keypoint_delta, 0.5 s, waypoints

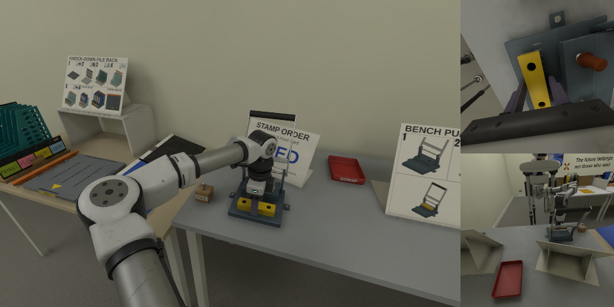R 84 478 478, 0 100 0, 31 0 95, 46. Camera 515, 0 51 86, 100 0 0

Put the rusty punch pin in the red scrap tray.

R499448502502499504499499496
